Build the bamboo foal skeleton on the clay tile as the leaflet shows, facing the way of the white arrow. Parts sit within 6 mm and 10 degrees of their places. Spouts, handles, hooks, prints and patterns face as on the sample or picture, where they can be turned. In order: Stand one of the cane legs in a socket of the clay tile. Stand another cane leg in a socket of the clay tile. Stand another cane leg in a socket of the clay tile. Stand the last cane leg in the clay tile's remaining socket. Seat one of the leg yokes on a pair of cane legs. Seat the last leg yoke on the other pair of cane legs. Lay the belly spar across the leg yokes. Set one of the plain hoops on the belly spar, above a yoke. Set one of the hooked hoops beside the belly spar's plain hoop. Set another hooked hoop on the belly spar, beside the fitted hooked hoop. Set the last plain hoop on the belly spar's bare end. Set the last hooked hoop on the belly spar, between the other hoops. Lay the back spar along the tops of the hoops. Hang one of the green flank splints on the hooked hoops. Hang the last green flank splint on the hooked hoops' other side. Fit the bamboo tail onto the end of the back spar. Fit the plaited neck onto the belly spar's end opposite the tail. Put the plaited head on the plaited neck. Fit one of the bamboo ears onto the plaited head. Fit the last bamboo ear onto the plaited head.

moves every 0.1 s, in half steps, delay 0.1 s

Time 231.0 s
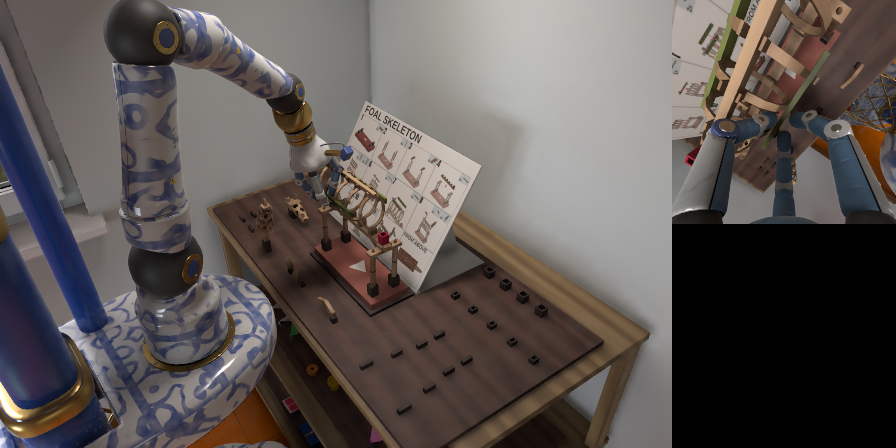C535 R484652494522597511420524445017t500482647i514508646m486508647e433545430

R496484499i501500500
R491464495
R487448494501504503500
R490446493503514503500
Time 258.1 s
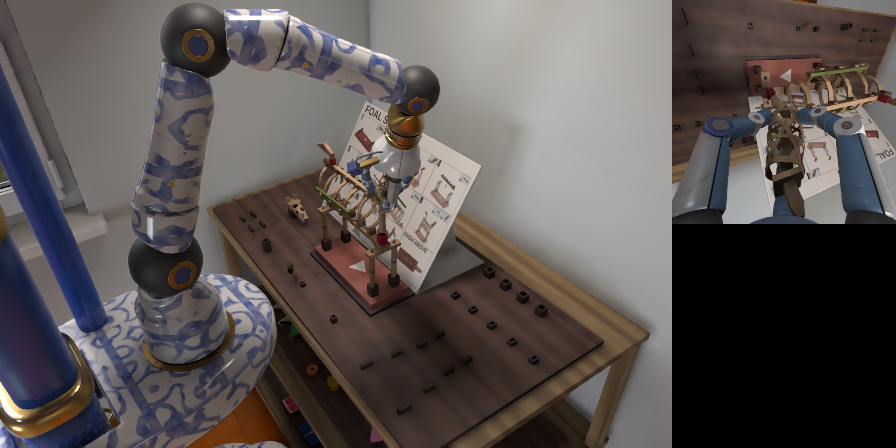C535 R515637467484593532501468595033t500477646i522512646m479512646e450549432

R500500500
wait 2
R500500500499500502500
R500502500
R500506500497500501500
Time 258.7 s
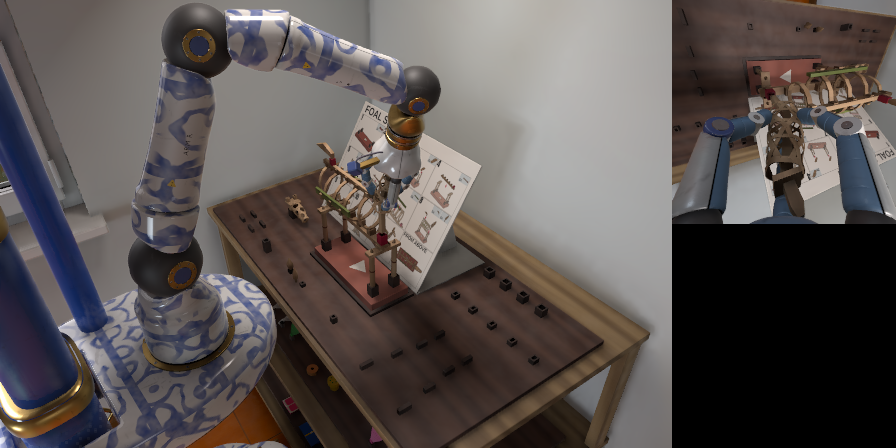C535 R515637467483593531501468595033t500477646i522512646m479512646e450549432

R499510497
R500510500
R500510500
R500512500
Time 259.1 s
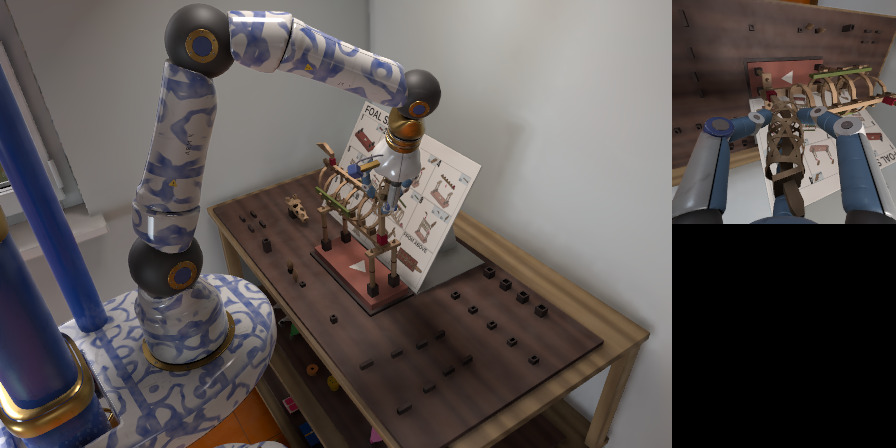C535 R515639467483594530501469595033t500477646i522512646m479512646e451550433

R500514500t500511495i486492493m513493494
R500514500t500512495i484491492m515492493
R500516500t500514494i482490491m516490492
R500516500t500513495
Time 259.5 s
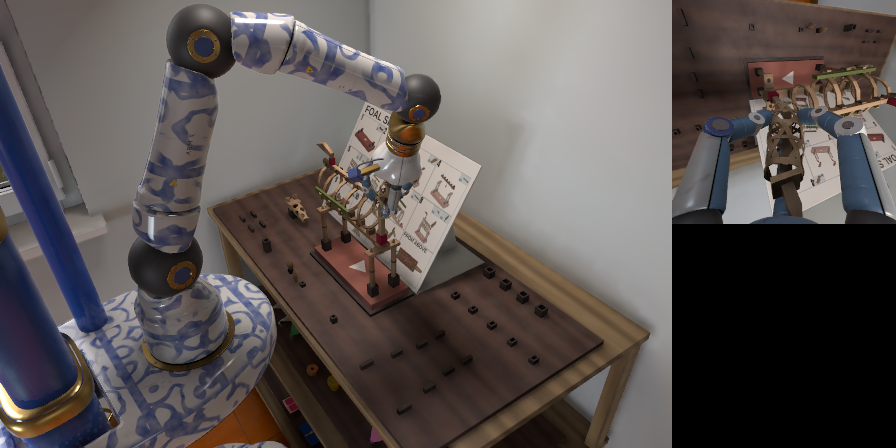C535 R515640467483594531502469595032t500477646i522513646m479513646e452550433

R500500500
hold
R499496502
hold
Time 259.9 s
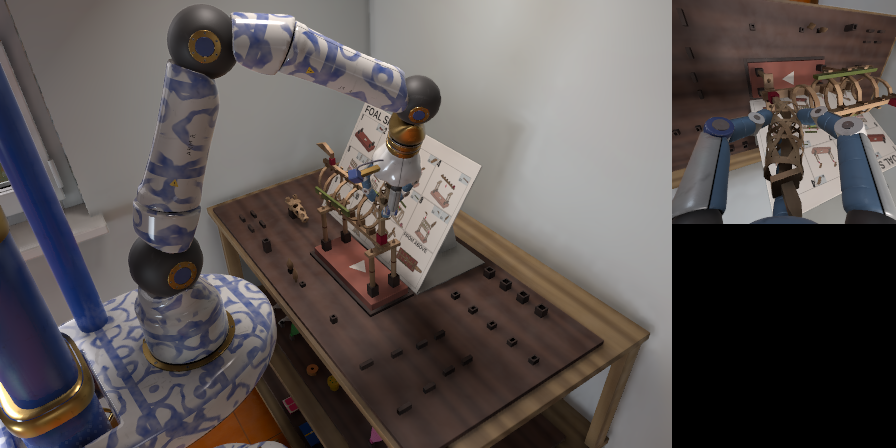C535 R515641467483594530502469595032t500477646i522512645m479512646e452550433

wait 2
Rt500512495i485491494m515492494
R500502500i486491494m514493494
R497504501
R497504501
R497506501i485490493m515492493
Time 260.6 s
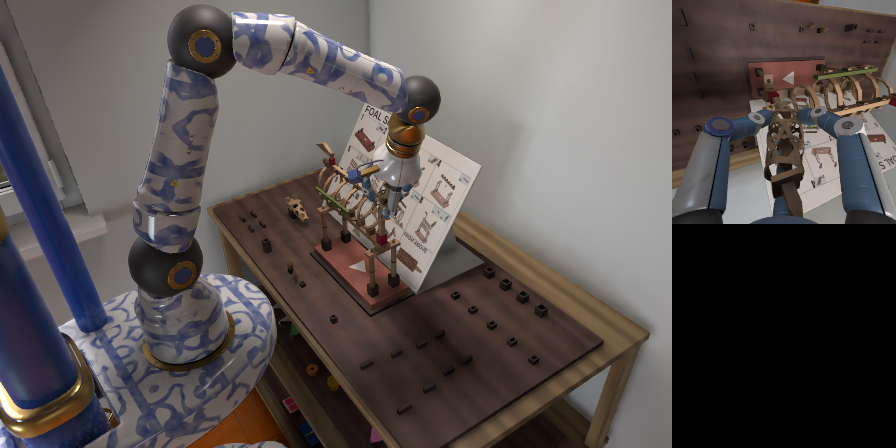C535 R515641467483594530502469595033t500477646i522512646m479512646e452550433

R500508500t500514494i483489492m517490492
R500510500t500515493i480488490m519489490
R499512502t500516493i479487489m520488490
R499514502
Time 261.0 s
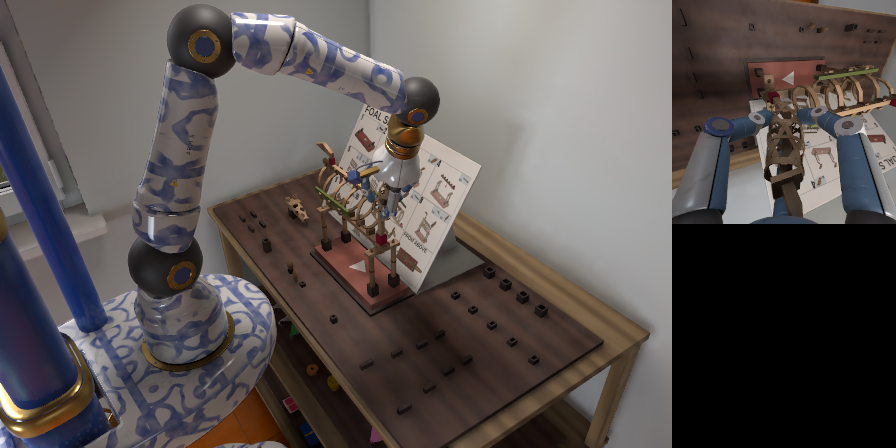C535 R515642467483594531501469595032t500477646i522512646m479513646e452550433

R499514502
R499514502i479488490
R499514502
R500514500
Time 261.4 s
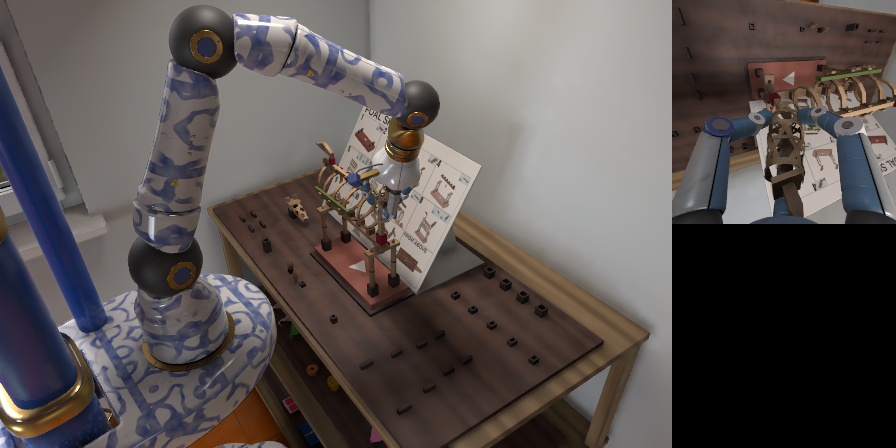C535 R515643467483594531501469595032t500478646i522512646m479513646e452550434

R500514500
R497512501
R497512501
hold
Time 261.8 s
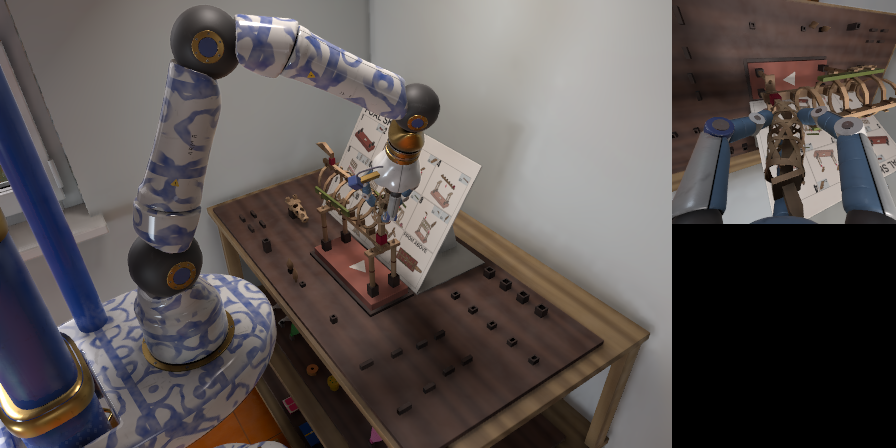C535 R515644467483594531502469595032t500478646i522513646m479513645e453550434

R499512502
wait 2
R499508502
R497504501t500514494i481489491m518488491
R497502501t500506498i491495497m508495497
Rt500500499i500500501m501500500
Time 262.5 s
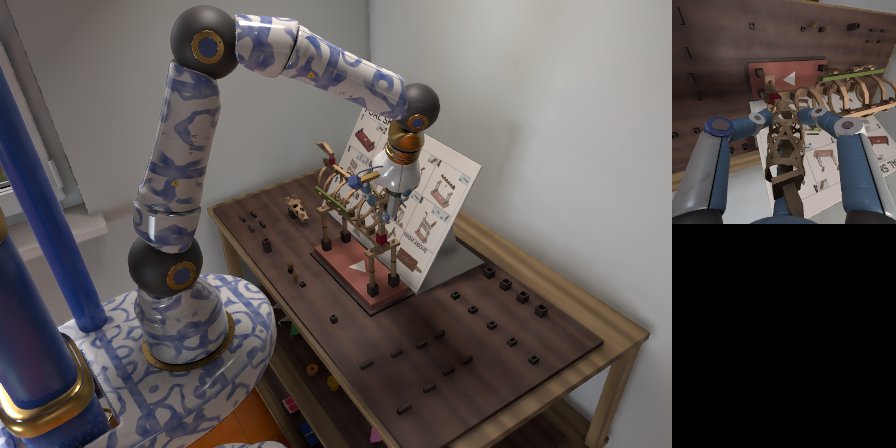C535 R515644467483594531502469595032t500478646i522513646m479513646e453550434

R499502502t500499500i501501500m500501500
Rt500499500i501501500m499501500
R500500500t500498500i501501499m498501500
Rt500496500i503501500m497501500
Rt500493500i505503500m495502500
Ri504502500
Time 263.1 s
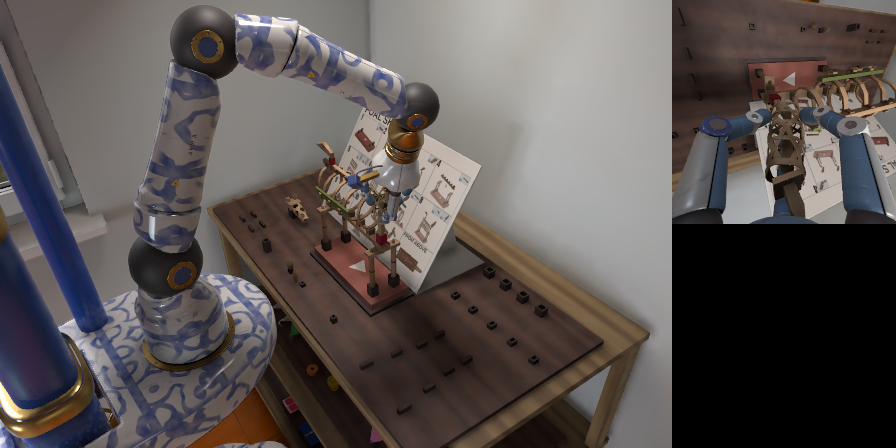C535 R515644467483594530501469595039t500474646i525514646m476515646e453550434

Ri501501500
R500498500
R501494498t500499500
R505478491
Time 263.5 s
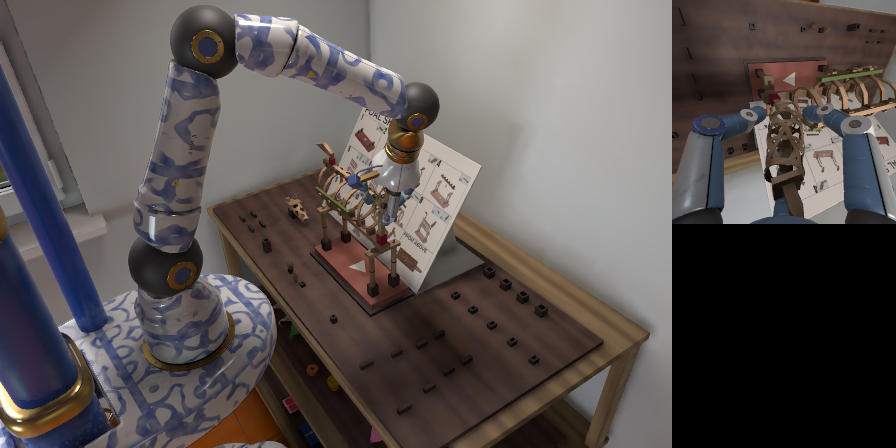C535 R515644467483594530501469595048t500469646i528516646m472516646e453550434

R507456483
R512432476
R513418471
R512412476i500500501
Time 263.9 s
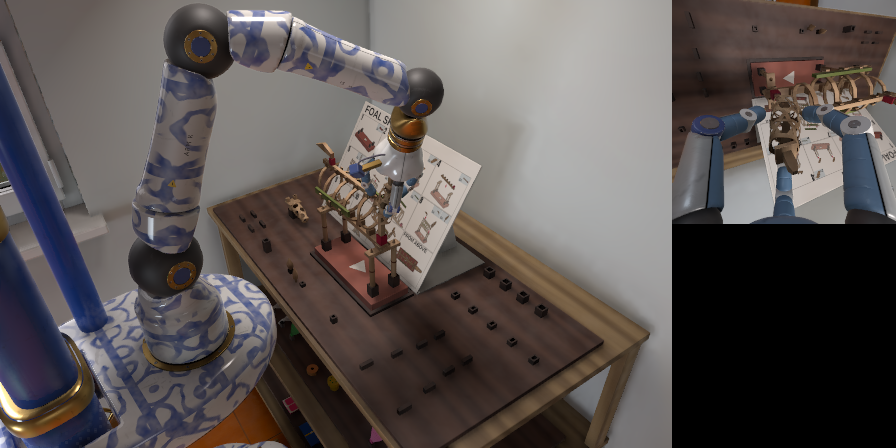C535 R517635464483594530501469595048t500468646i528516646m472516646e451549431

R506418489
R493436510497502501500
R480458531496504501500t500498501i501501500m499501501
R463480558494506500500
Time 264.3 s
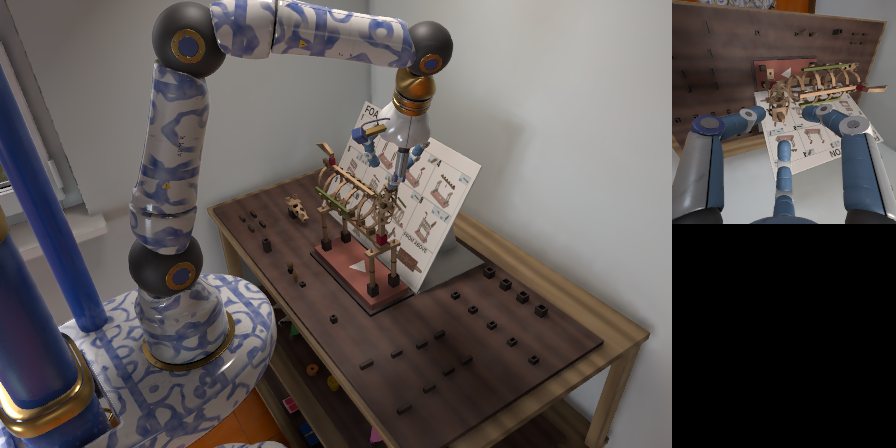C535 R518618462483594530502470595048t500468646i528516647m472516646e448548429

R453492577492510500500t500499500m499500500
R445500588488512498500i501500500
R442500591488514498500
R441500593488514498500
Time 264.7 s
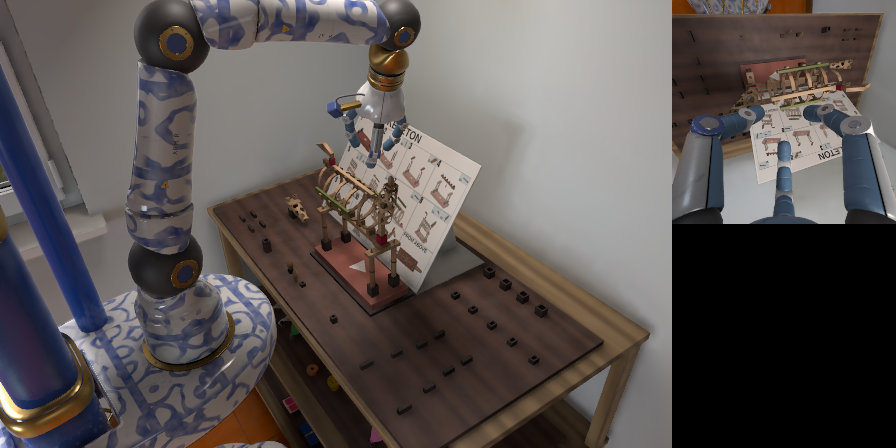C535 R510616474485595526507475597051t500466647i529517647m471517647e442546429

R443500595488514498500
R443500595486516498500
R441502595487516496500
R441508595489514496500e489512549
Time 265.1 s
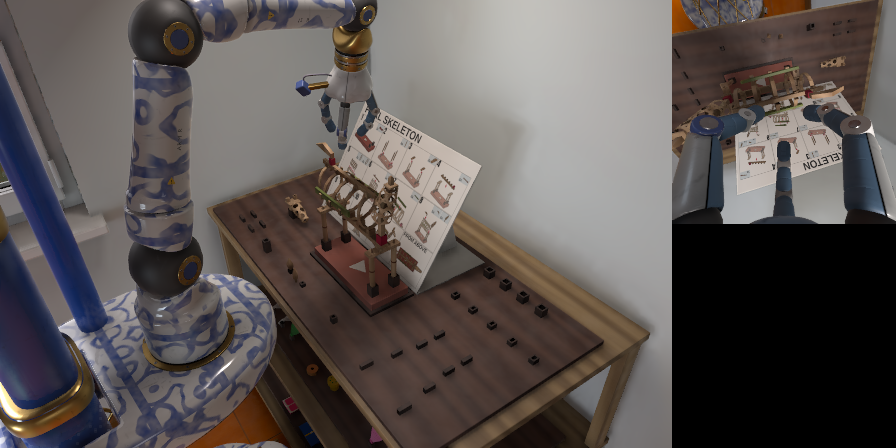C535 R496616496490598516518486597051t500466646i529517647m471517646e440547434

R443520593490514497500
R446538590490514497500
R448554584491514495500
R452564579491514495500
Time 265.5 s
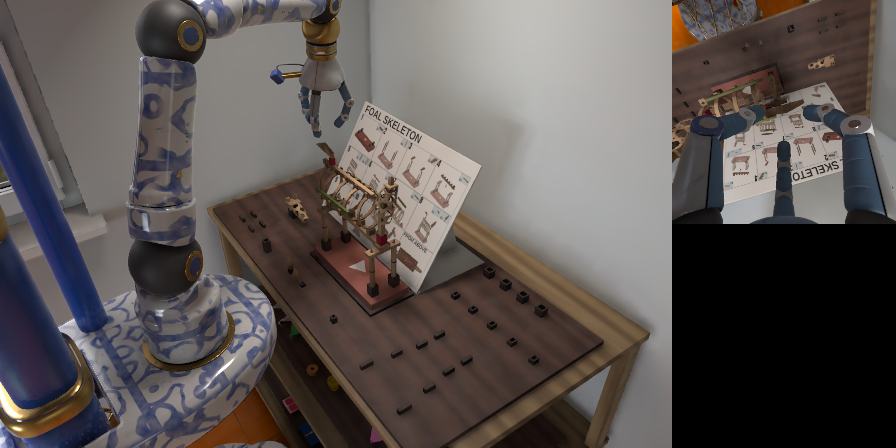C535 R484620516494599509528493596051t500466646i529517647m471517646e438550446

R453570575491512495500
R453572575491512495500
R453572575493512496500
R456570574493512496500
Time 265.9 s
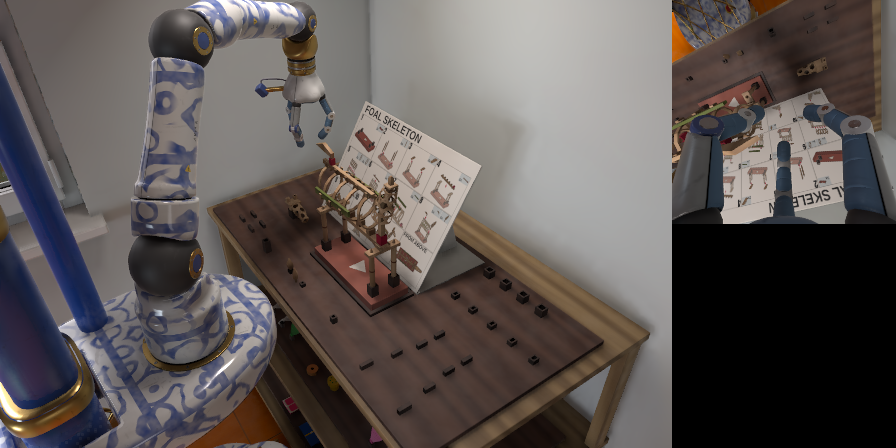C535 R474635532498600501537499593051t500466646i529517647m471517646e436557460

R456572574493510496500
R454574574493510496500
R454576572495510494500
R461580563495508494500
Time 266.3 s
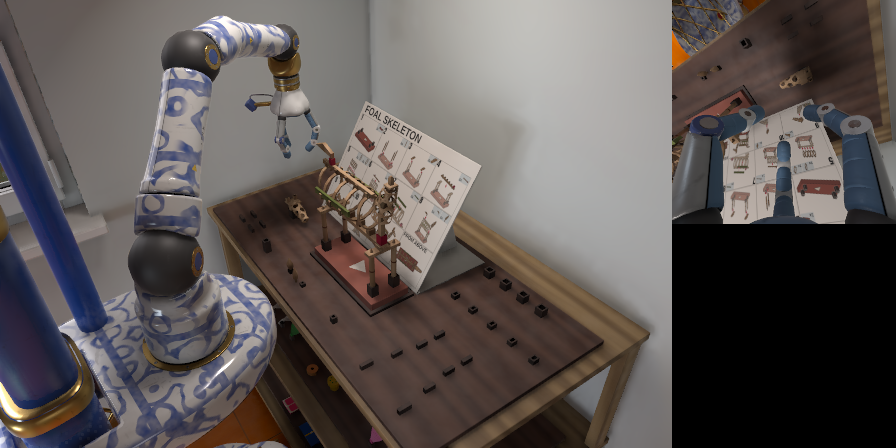C535 R464650547501600495545504589051t500466646i529517647m471517646e434570476

R472586548497506497500
R484590531e490556539
R494590513
R499578504
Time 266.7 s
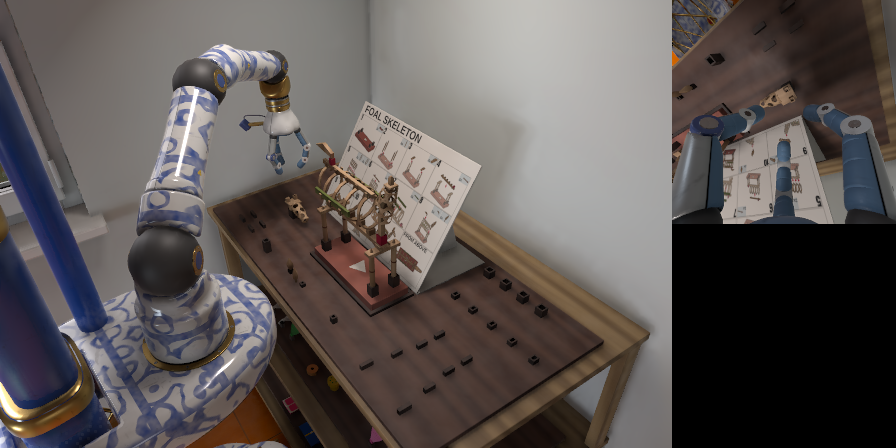C535 R458669558503600492549506587051t500466646i529517647m471517646e432585487

R502566501
R502544501
R500524500
hold
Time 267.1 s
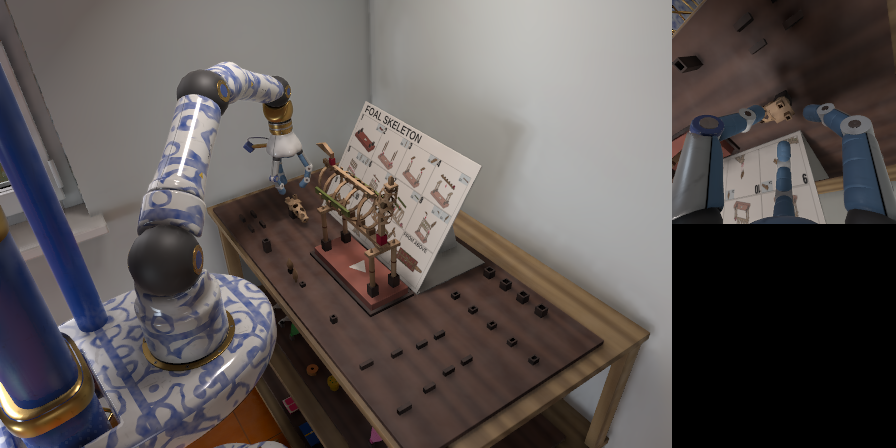C535 R458683558503600492549505587051t500466646i529517647m471517646e432590490

R500502500
hold
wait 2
R501506498
R501518496501498498500
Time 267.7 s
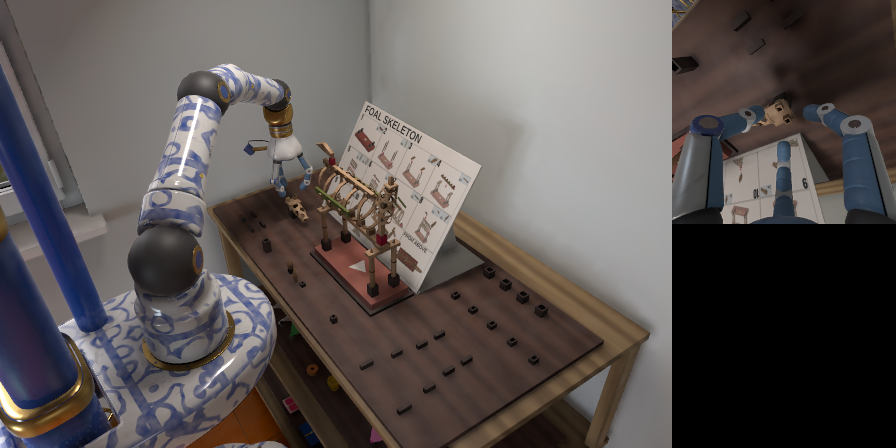C535 R458684558503600493549505587051t500466646i529517647m471517646e432591490

R502534494
R502544494501498498500
R502548494
R501542496t500502500i497498500m502499500
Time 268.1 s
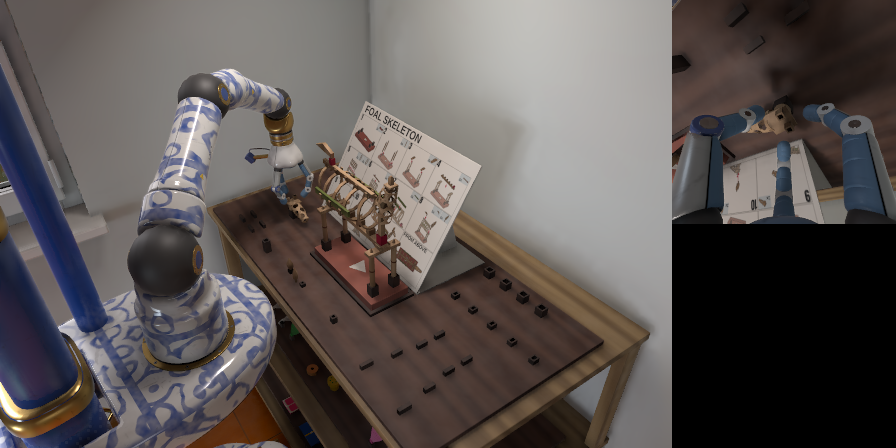C535 R458690557504600493548504588051t500466646i529517647m471517646e432593491

R501528498t500504500i495497500m504498500
R503514499t500504500
Rt500504500i495497500m504498500
R500502500t500504500i495497500m504498500
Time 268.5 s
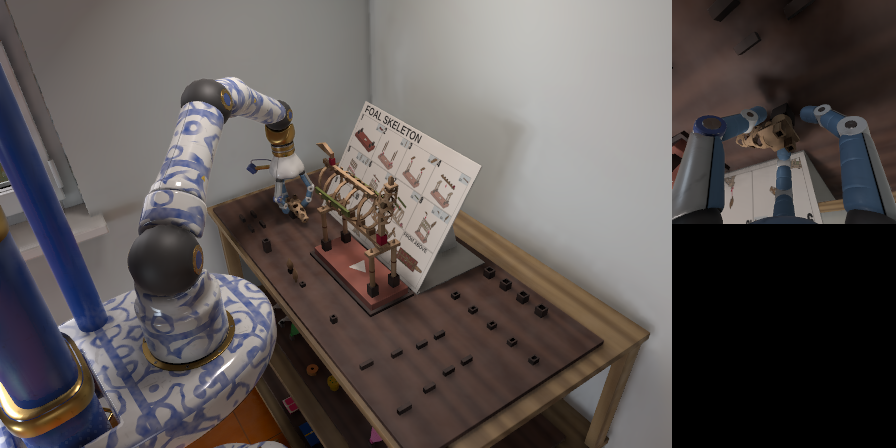C535 R458697557504600493548504588044t500470646i525514647m474515646e432596493

Rt500504500i495497500m504498500
Rt500504500i495497500m504498500
Rt500504500i495497500m504498500
Rt500504500i495497499m504498500
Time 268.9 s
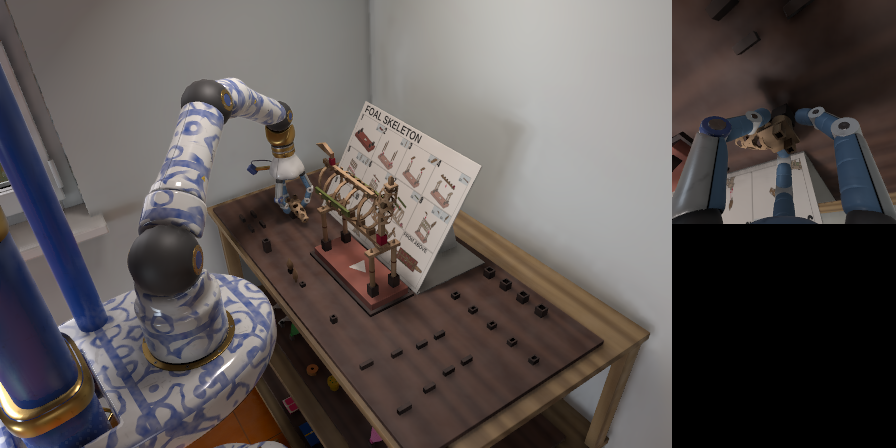C535 R458697557504600493548504588033t500475646i520511647m478513646e432596493

Rt500504500i495497499m504498500
Rt500504500i495497500m504498500
Rt500504500m501499500
Rt500501500i499500500
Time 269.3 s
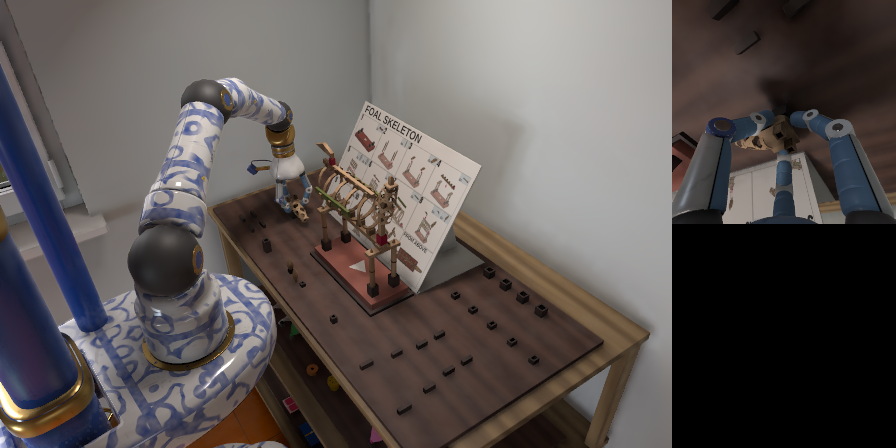C535 R458697557504600493548504588023t500479647i514508646m482511647e432596493

Rt500504498i494497497m507496497
Rt500509496i489494493m513492494
Rt500512494i486492491m516490491
Rt500511495m515491492
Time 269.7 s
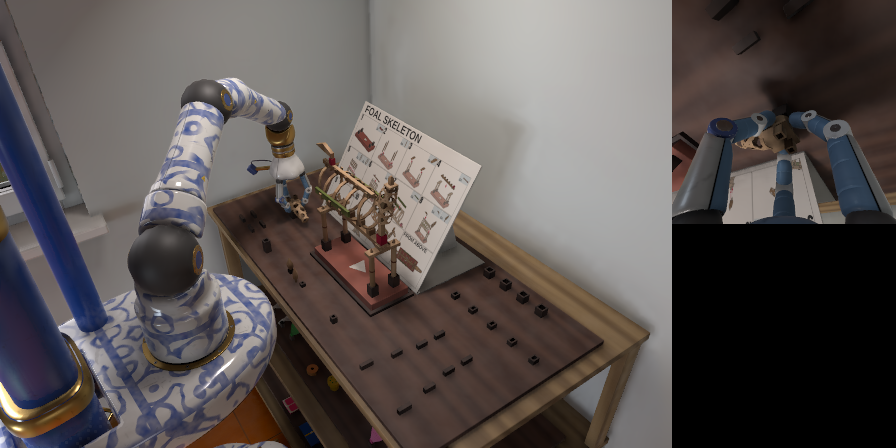C535 R458697557504600493548504588020t500480646i513507646m483511647e432596493

hold
R501494498
R501488498
R500468500
R501450498
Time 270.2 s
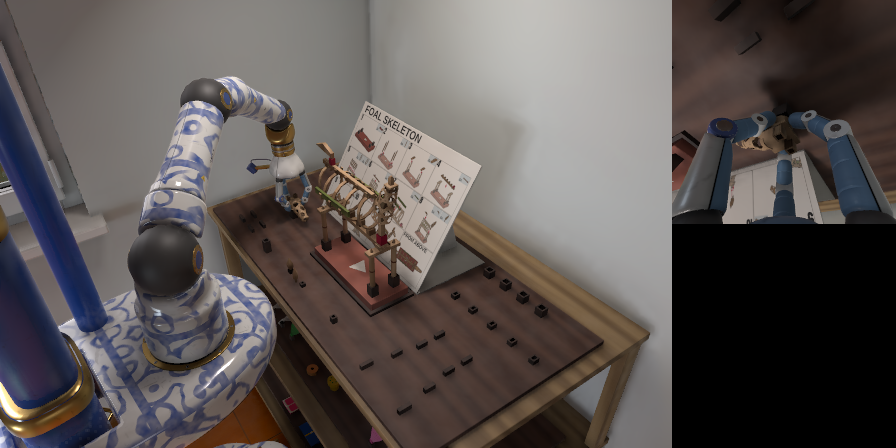C535 R458696557504600493548504588020t500481646i513507646m483511646e432595492

R501428496
R500414494
R498406480
R497406463
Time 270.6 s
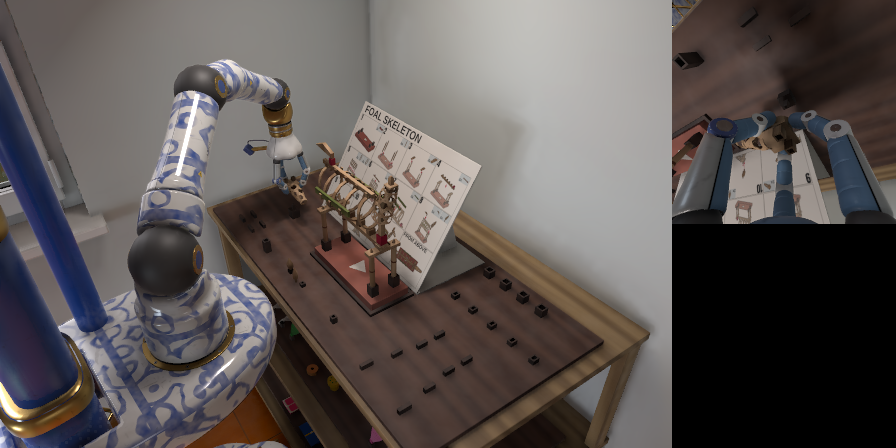C535 R458680556504600494548504588020t500481646i513507646m483511646e431587489

R495410444
R495416429501500503500
R499422418
R502428413e485426420
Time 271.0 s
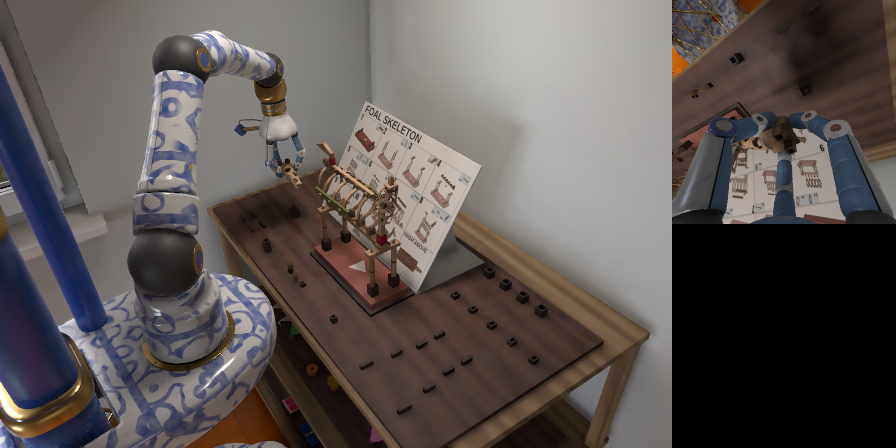C535 R457661544504600495547503588020t500481646i513507646m483511646e429571477

R505430411500500500500
R507432410
R514430410499500502500
R519428414499500502500m514490492
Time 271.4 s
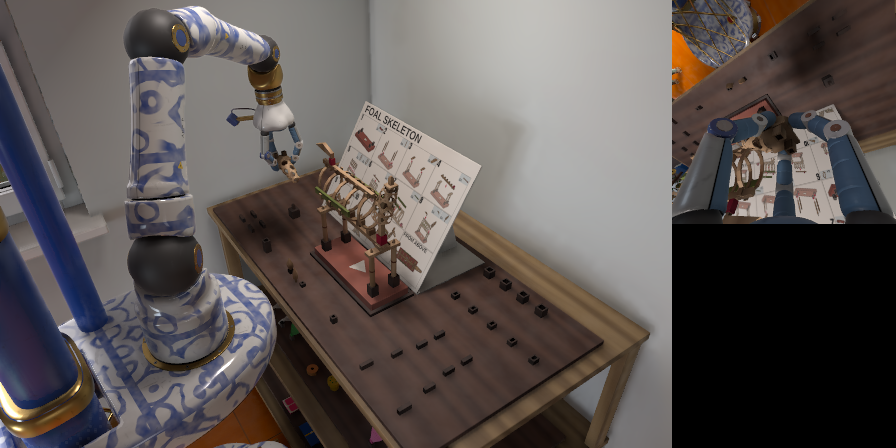C535 R459646525504600496547501588020t500481646i513507646m483511646e427556459

R525428415500500500500
R526428416500500500500
R532428418501500503500
R539428422
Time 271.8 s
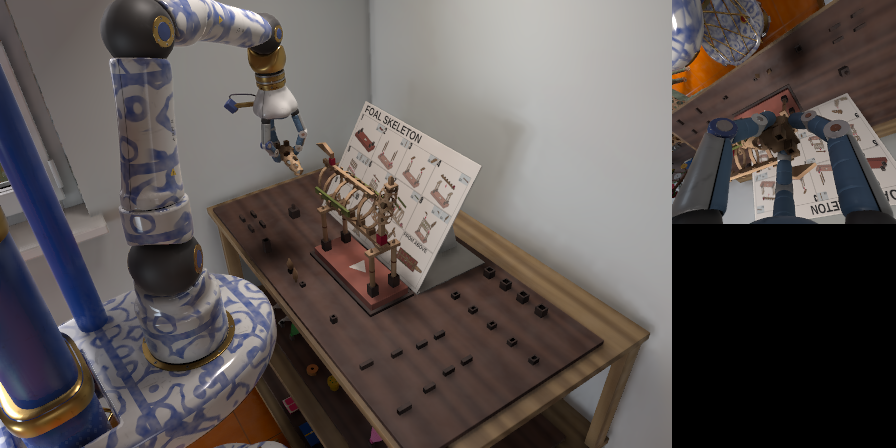C535 R464631508504600498547500588020t500481646i513507646m483510646e428547439

R545430424
R551436424500502500500
R562452423502502501500
R573468420502500501500
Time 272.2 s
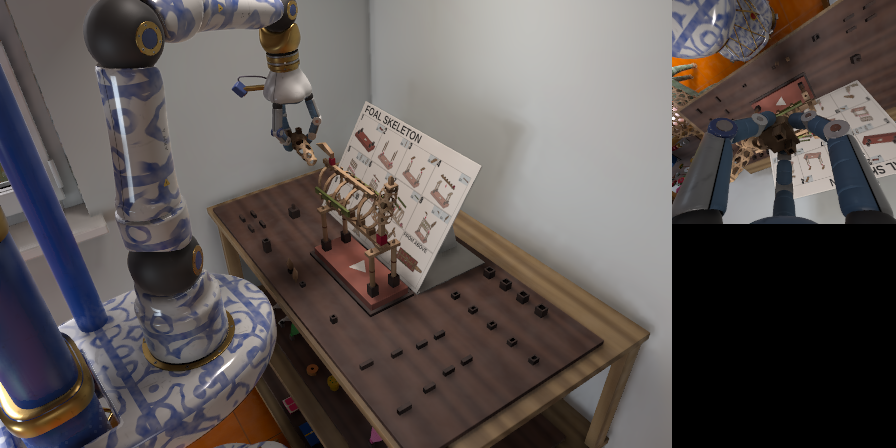C535 R474617492503600500548499588020t500481646i513507646m483510646e429544424

R580482425
R585492430500500500500
R593498437502500501500
R598500443
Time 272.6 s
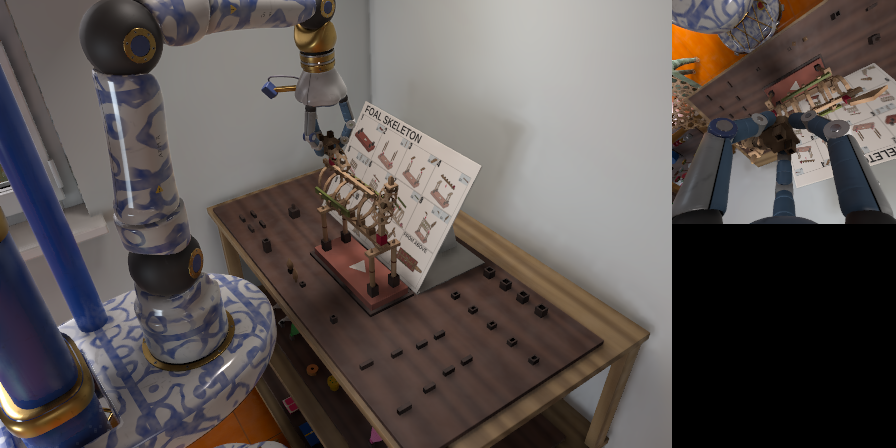C535 R491614477502600501547498588020t500481646i513507646m483510646e431543419

R595500450503500499500
R593502458
R577510468503500499500
R559520479
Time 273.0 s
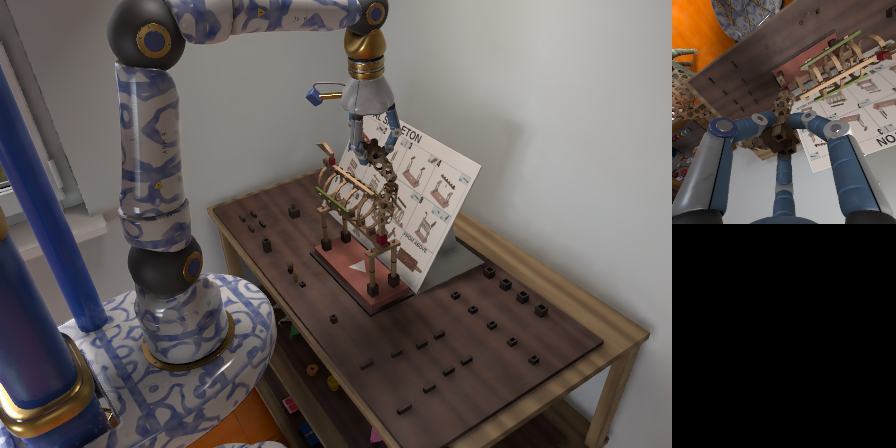C535 R511614466501600503547497588020t500481646i513507646m483510646e436545427

R535522488
R516518495
R506510500
hold
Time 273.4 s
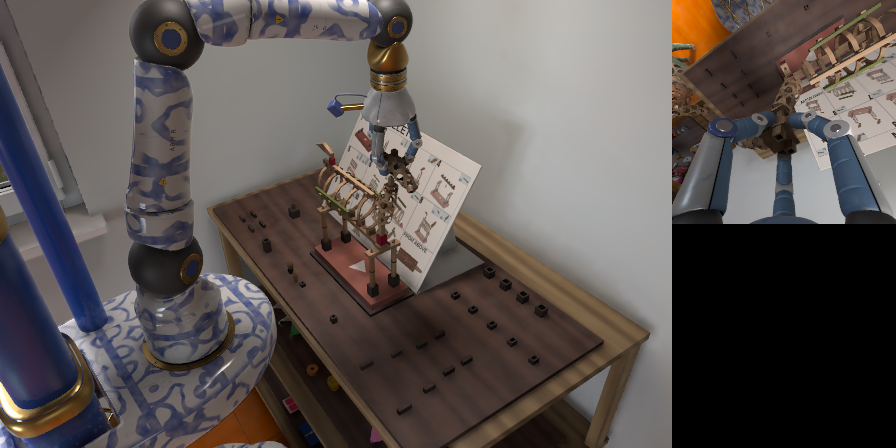C535 R517618464501600504547496588020t500481646i513507646m483510646e440547432

R500500500
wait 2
R500502500
R500504500499502497500e494500505
R500506500
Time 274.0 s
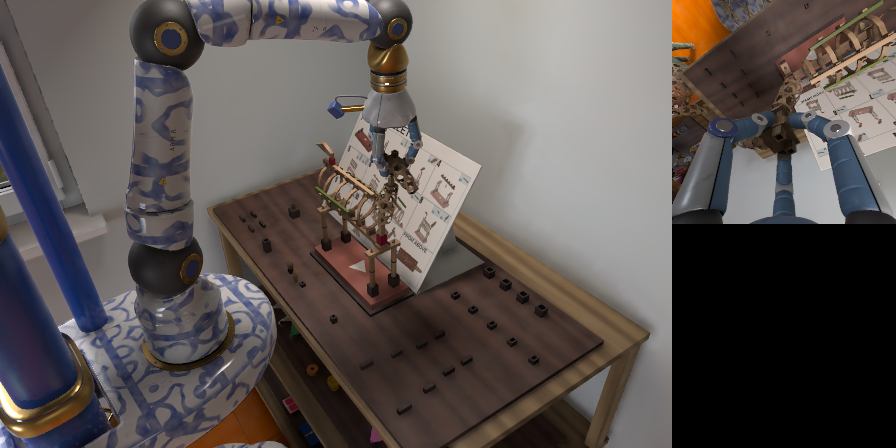C535 R517619464502600503547496588020t500481646i513507646m483510646e441547432

R497508501497502497500
R499510502497502497500
R499510502499502497500i487494493m514489491
R500510500
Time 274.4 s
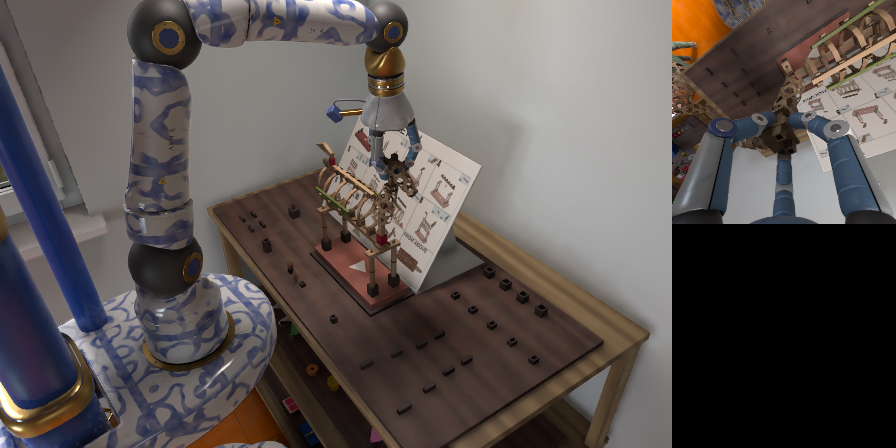C535 R517621464504600502549497587020t500481646i513507646m483510646e439547433

R501510498
R500510500
R500512500
R500514500
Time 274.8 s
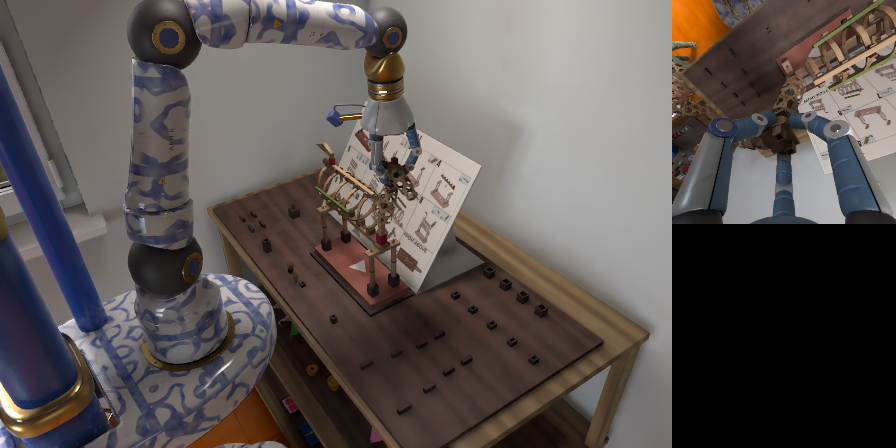C535 R517623464504600502549496587020t500481646i512507645m483510646e440547433

R500514500
R500498500i488493494m515490493
R499496502500500500500
hold
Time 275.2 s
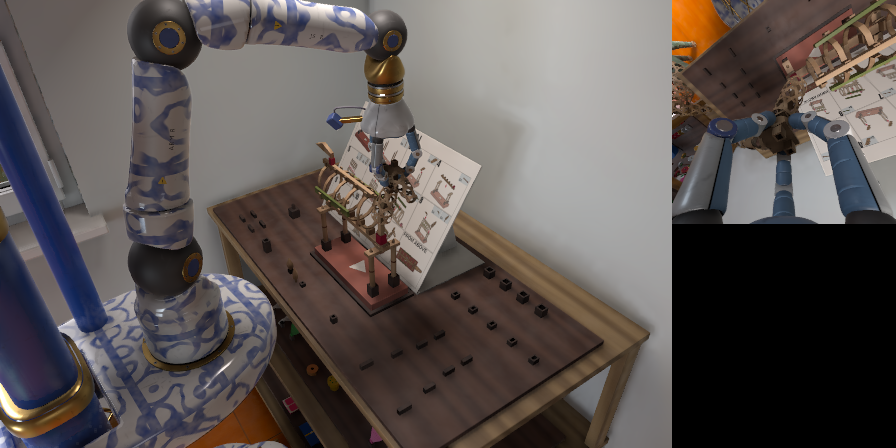C535 R517623464504600502549496587020t500481646i512507646m482510646e440547433

hold
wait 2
Rt500513495i486491492m518489490
R498502499t500514493i484490490m520488488
R498504499t500515493
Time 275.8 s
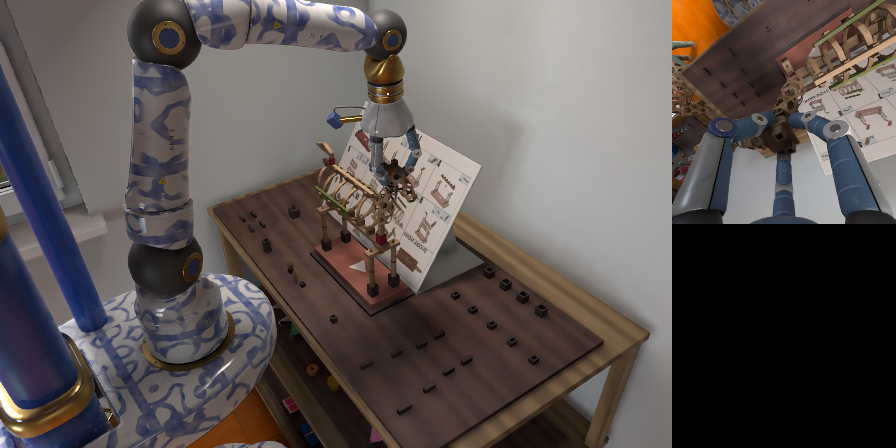C535 R517623464505600502549496587020t500481646i512507646m483510646e440547433

R500506500
R500508500i483490489
R500510500
R499512502
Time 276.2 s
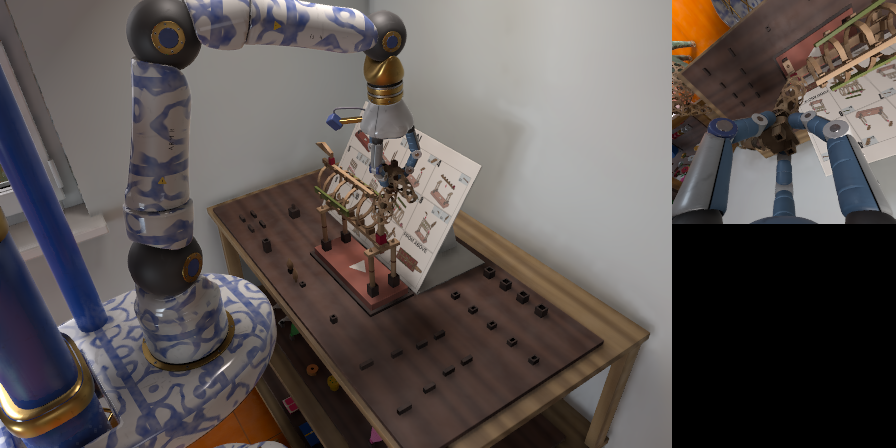C535 R517624464505600502549496587019t500481646i512507645m483510646e439546433

R499512502
R499514502
R499514502
R501516503i484491491
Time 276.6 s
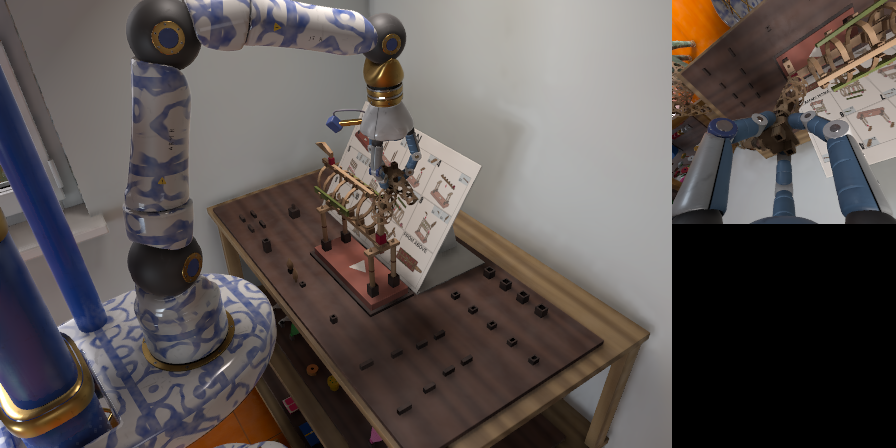C535 R517625464505600502549496587019t500481646i512507645m483510646e439546433

R501514503
R499514502
hold
hold
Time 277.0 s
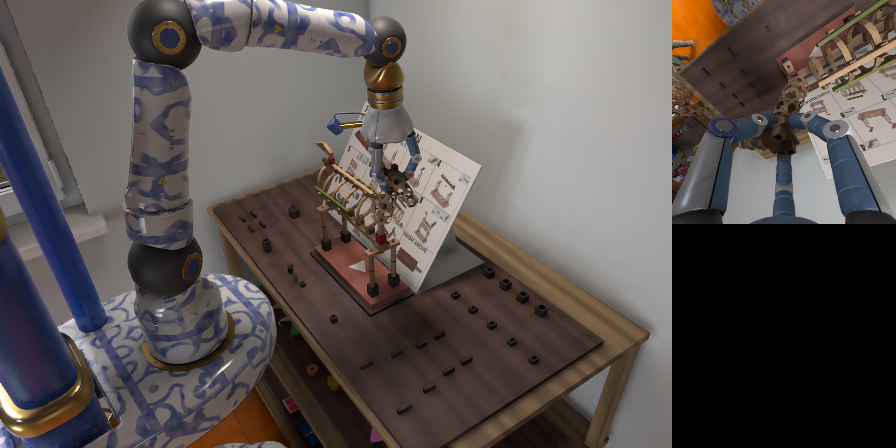C535 R517626464505600502549496587019t500481646i512507645m483510646e440547433

hold
R499512502t499516492i482490489m521486487
R501514503i482489488m522486486
R501514503t499517492
R501514503t499517492
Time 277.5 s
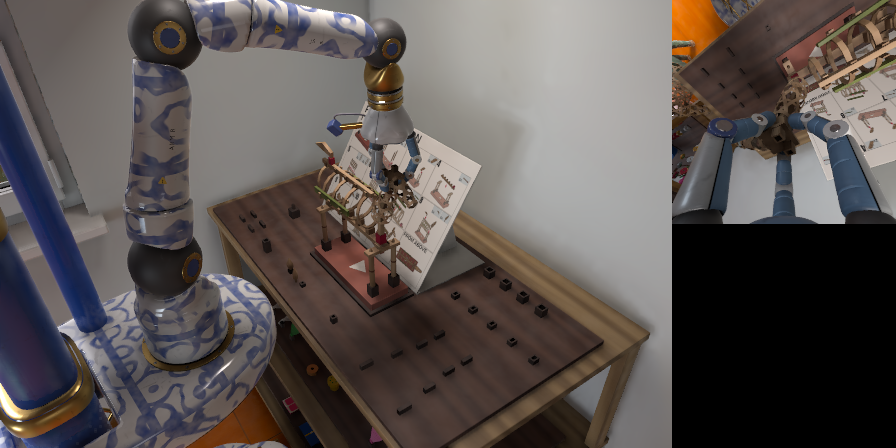C535 R517626464505600502549496587019t500481646i512507645m483510646e440547433

hold
hold
R499510502
R499504502t499513494i486492493m517489491
Rt500504498i495497498m506496497
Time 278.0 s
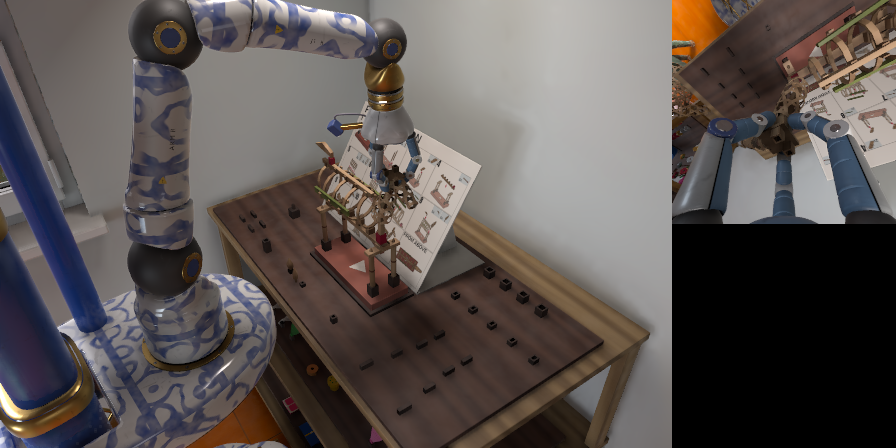C535 R517626464505600502549496587019t500481646i512507645m483510646e440547434

R499504502t500499500i500500499m499500500
R499502502t500499500i501501500m499501500
Rt500499500i501501500m499501500
Rt500498500i502501500m499501500
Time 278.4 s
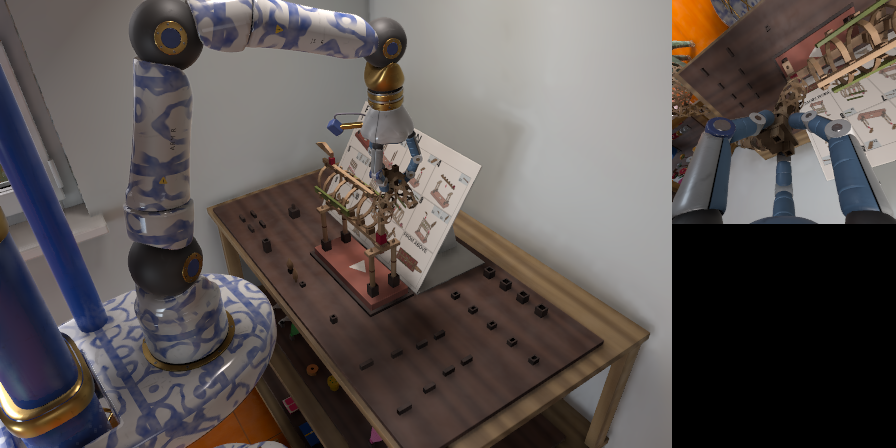C535 R517626464505600502549496587023t500479646i513507645m481511646e440547433

Rt500494500i507504501m496502500
Rt500488500i514508501m490506500
Rt500491500m492505500
hold
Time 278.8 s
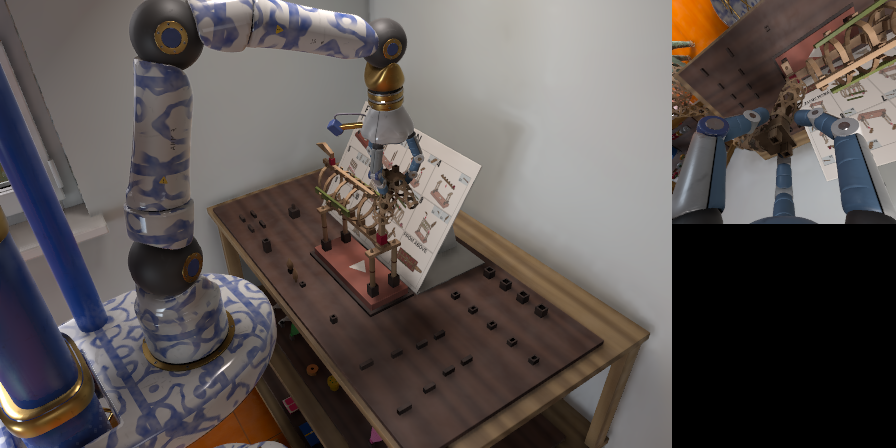C535 R517627464505600502549496587040t500470646i522512646m475514646e440547434

Ri504503500m498501500
R501496498
R501488498
R499468497
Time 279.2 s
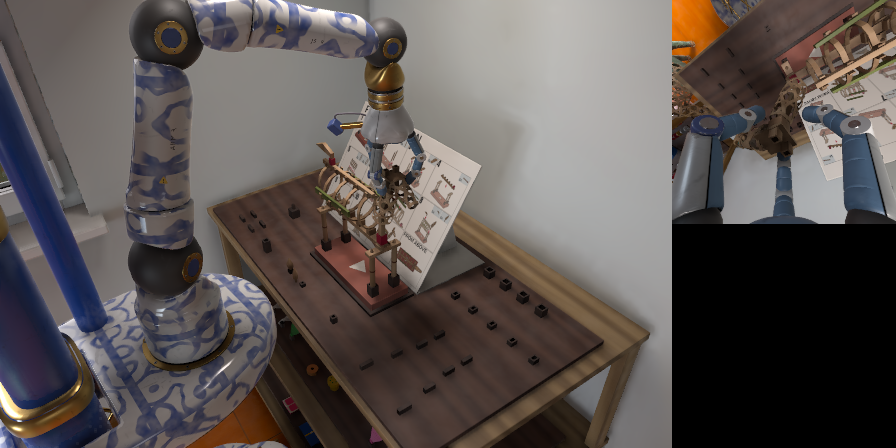C535 R517626464505600502549496587049t500467646i528516646m472516646e440547434

R496446499t500501500i499499500m502499500
R491430501t500507500i494496500m507496500
R486430506t500511500i491494500m510494500
R469458518t500511500i491495500m509495500
